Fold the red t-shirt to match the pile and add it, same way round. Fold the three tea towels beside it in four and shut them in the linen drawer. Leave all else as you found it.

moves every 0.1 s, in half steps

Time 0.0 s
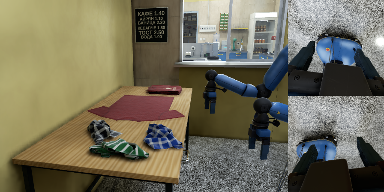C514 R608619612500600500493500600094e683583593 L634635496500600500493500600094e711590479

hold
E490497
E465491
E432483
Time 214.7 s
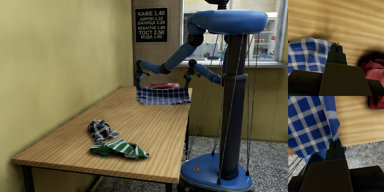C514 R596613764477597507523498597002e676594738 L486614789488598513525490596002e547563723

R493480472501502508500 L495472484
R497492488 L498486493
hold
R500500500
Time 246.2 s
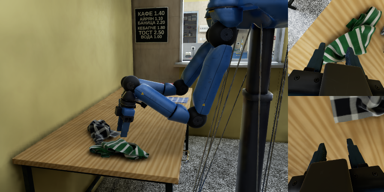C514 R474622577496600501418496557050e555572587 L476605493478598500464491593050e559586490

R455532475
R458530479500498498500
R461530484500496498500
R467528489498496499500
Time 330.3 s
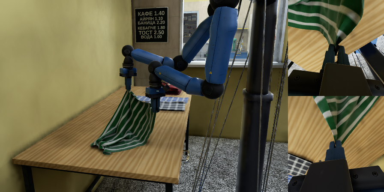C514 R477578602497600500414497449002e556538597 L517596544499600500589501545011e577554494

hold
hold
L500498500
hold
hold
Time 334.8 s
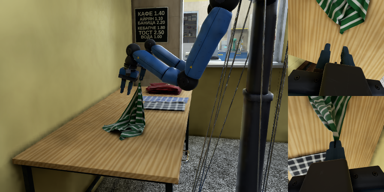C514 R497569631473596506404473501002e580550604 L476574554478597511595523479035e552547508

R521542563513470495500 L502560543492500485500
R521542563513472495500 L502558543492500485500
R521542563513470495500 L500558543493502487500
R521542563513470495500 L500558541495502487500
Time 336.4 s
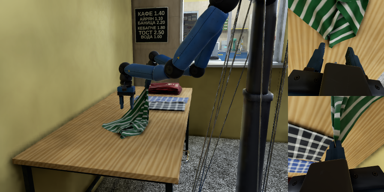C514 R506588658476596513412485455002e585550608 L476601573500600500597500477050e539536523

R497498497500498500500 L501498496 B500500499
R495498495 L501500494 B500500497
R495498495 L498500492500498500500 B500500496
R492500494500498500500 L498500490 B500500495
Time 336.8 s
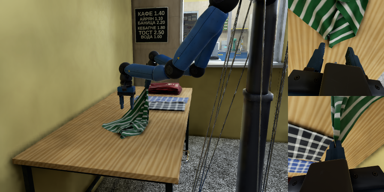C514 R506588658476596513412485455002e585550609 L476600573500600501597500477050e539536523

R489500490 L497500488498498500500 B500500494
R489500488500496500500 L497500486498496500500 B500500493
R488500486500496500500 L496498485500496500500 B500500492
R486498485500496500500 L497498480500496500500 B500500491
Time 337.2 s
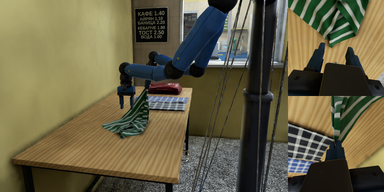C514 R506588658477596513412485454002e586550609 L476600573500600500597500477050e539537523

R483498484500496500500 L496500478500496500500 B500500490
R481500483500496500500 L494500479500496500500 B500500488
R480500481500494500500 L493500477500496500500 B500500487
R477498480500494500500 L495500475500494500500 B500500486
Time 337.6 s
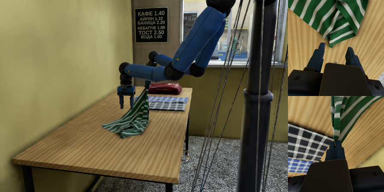C514 R506588658477596513412485454002e586550610 L476600573500600500597500476050e539539523

R476498478500494500500 L496500472500494500500 B500500486
R476498476498494501500 L493498471500494500500 B500500485
R472500473499494503500 L491498467500494500500 B500500484
R472500474501492502500 L493500467500494500500 B500500483
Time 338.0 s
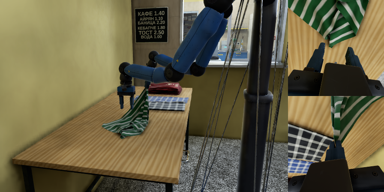C514 R506588658476596513412484455002e587549611 L476600573500600500597500477050e539540523

R471500472500492500500 L492500465500492500500 B500500482
R470498473500492500500 L493500464500492500500 B500500481
R469498469500492500500 L492500462500492500500 B500500480
R467500468500492500500 L491498463500492500500 B500500480
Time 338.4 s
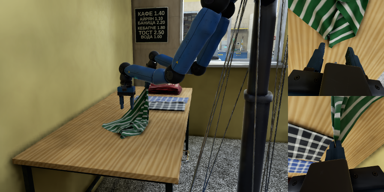C514 R506588658476596513412485454002e588548611 L476601573500600500597500477050e539543523

R467500468500492500500 L492498460500492500500 B500500479
R466498467500492500500 L492500458500492500500 B500500479
R464498466500492500500 L489500459500492500500 B500500478
R463500465500490500500 L491500458498492501500 B500500478
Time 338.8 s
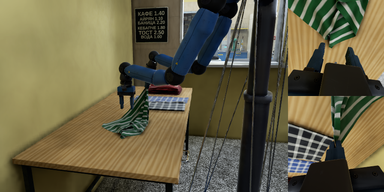C514 R506588658477596513412485455002e588546612 L476600573500600501597500476050e539545523

R462500465500490500500 L491500455498490501500 B500500477
R463498465500490500500 L490500456500490500500 B500500477
R464498463498490501500 L488500454500490500500 B500500476
R462498462498490501500 L489498453500490500500 B500500476
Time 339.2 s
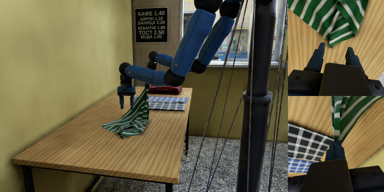C514 R506588659477596513412485454002e589545613 L476601573500600500597500477050e540546524

R461498463501490502500 L491498454500492500500 B500500476
R460500463501490502500 L490500454499492498500 B500500476
R459500462500490500500 L488500453500490500500 B500500475
R460498462500490500500 L489500452500490500500 B500500475
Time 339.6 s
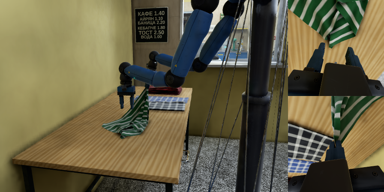C514 R506588659476596513412485454002e590543614 L477600573500600501597500476050e540548525

R461498462500490500500 L489500454498490501500 B500500476
R460498463500490500500 L488500454498490501500 B500500476
R461500462500492500500 L490500455500490500500 B500500476
R463498463500492500500 L491500453500490500500 B500500475
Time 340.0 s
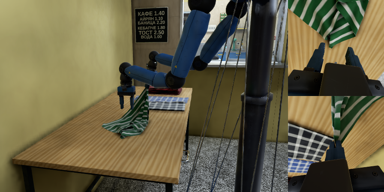C514 R506588659477596513412485455002e590540614 L477601573500600500597500476050e541550526

R462498464500490500500 L490498454500490500500 B500500476
R461500465498490501500 L489500454500492500500 B500500476
R462500464499490501500 L490500456500492500500 B500500477
R463500463500490500500 L490500457499490499500 B500500477
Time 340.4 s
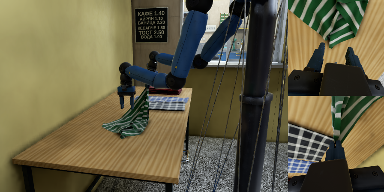C514 R507588659476596513412484455002e591538614 L477601574500600501597500476050e541551527

R464498465500490500500 L489498457500490500500 B500500478
R465498467500492500500 L489498458499492501500 B500500478
R465498467500492500500 L491500458499492501500 B500500478
R466498469501492501500 L492500459500492500500 B500500479
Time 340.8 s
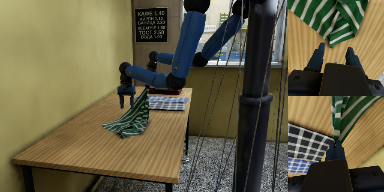C514 R507588659477596513412485455002e591535614 L477600574500600500597500476050e542552529

R469500469500492500500 L492500461500492500500 B500500480
R468498470500492500500 L492498464500492500500 B500500480
R469498471500492500500 L491500464498492499500 B500500481
R470500473500492500500 L492500465498494499500 B500500482
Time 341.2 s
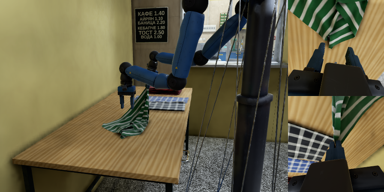C514 R507588659477596513412485455002e591532614 L477600574500600500597500476050e543552530

R470498474500492500500 L492500468500494500500 B500500483
R474498475500494500500 L492500471500494500500 B500500484
R475498476499494502500 L492498471499494502500 B500500484
R478500479500494500500 L494498471499494502500 B500500485
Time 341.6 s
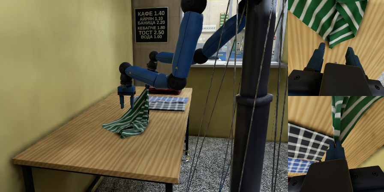C514 R507588659477596513412485455002e591529614 L477600574500600500597500476050e544553532

R478500479500494500500 L494500474500494500500 B500500486
R479500481 L494500477500494500500 B500500488
R481498482500496500500 L496500478500496500500 B500500489
R482498483500494500500 L495500479500496500500 B500500489
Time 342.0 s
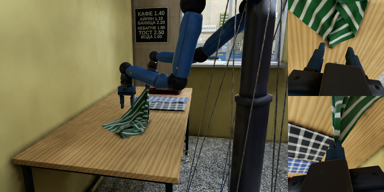C514 R507588659477596513412485456002e591527614 L477600574500600500597500476050e544553533

R485498486 L495500482500496500500 B500500490
R486500489502498501500 L496498483 B500500492
R488500490502496501500 L497498486500498500500 B500500493
R492498490 L497500489500496500500 B500500494
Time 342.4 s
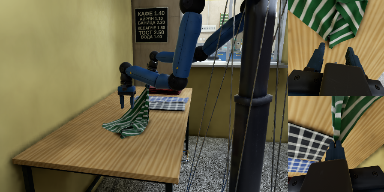C514 R507588660476596513412485455002e591526614 L477600574500600500597500475050e545553533

R494498491 L499500490 B500500495
R494500494 L498500492 B500500496
R495500497500498500500 L499500495 B500500497
hold
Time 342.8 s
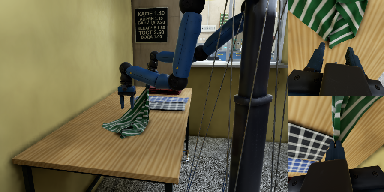C514 R507588660476596513412485455002e591525614 L477601574500600500597500475050e545553534

hold
R501500498
hold
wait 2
L508506510500500500528
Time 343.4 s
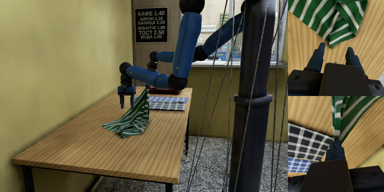C514 R507588659476596513412485455002e591525614 L477601574500600500597500475050e545553534

L518514525
L530526544
L540534557500498500500
L546540560
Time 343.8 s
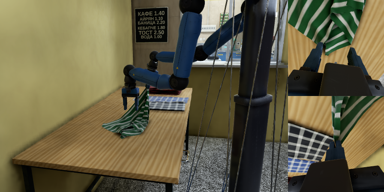C514 R507588659476596513412485455002e591525614 L483606583500600500597500476067e546553535

L543542556
L539542552
L534540544
L532538536
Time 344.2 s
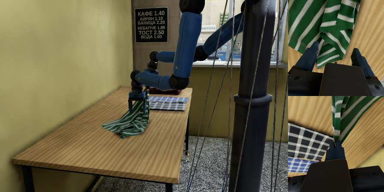C514 R507588659476596513412485455002e591525614 L492615595500600500597500476078e547553537

L528538531
L524538526
L520534521
L512524514
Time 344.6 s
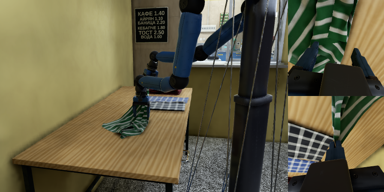C514 R507588659476596513412485455002e591525614 L497624601500600500597500476078e547553539

L508514507
hold
L502502501
L500500500
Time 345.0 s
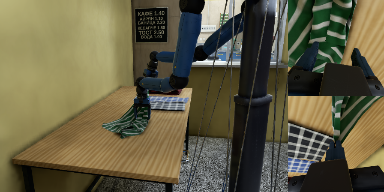C514 R507588659476596513412485455002e591525614 L498626602500600500597500476078e547553540

hold
L501500498500498500500
L503504499
L506508501
L510516503
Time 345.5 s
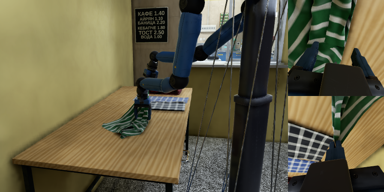C514 R507588659476596513412485455002e591525614 L499627602500600500597500477078e547553540

L511524504
L508526502
L505524499
L504516500
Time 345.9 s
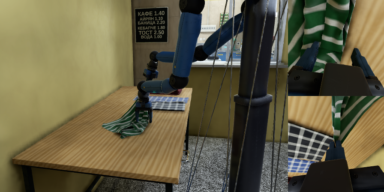C514 R507588659476596513412485455002e591525614 L501633602500600500597500477078e547553541

L505510499
L508504498
L514502497
L514500497
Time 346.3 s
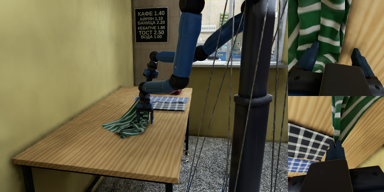C514 R507588659476596513412485455002e591525614 L503634602500600500597500477078e548553540

L509498496
L503498499
hold
hold
hold
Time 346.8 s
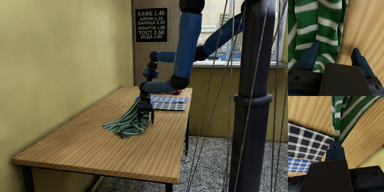C514 R507588659476596513412485455002e591525614 L504634602500600500597500477078e549553539

L498496503
L496494507
L491494511
L487496511
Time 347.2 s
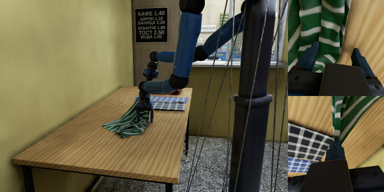C514 R507588659476596513412485455002e591525614 L502633603500600500597500477078e548553541

L486504508
L491512504
L495516501
L500516500
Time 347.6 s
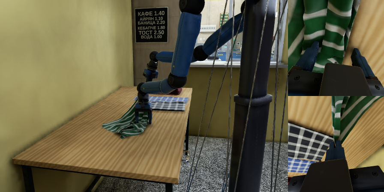C514 R507588659476596513412485455002e591525614 L500636604500600500597500477078e546552543

L504510498
L508502498
L514500497
L516500496
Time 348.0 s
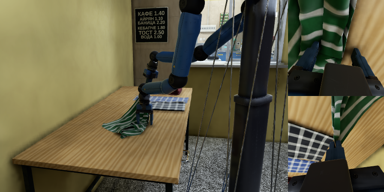C514 R507588659476596513412485455002e591525614 L502637604500600500597500477078e546552542

L514500497
L510498499
L505500499
hold
